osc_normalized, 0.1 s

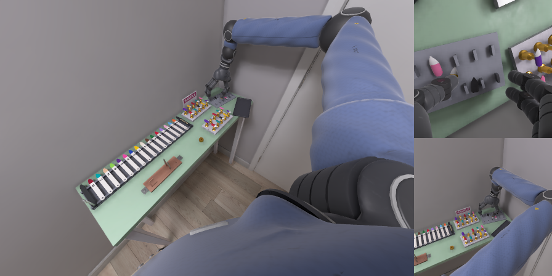R 845 -434 41, 0 26 -96, 1 96 26, 81, tips 0 -52 177, 15 51 178, -15 51 178. Base. Camera 127 -40 572, 58 -27 -77, -42 -91 0

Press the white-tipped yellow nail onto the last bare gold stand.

[-0.015, 0.018, 0.006, 0.023, -0.002, 0.106, -0.06, 0.000, 0.000, 0.000, 0.000, 0.000, 0.000, 0.000, 0.000, 0.000, 0.000, 0.000, 0.000]
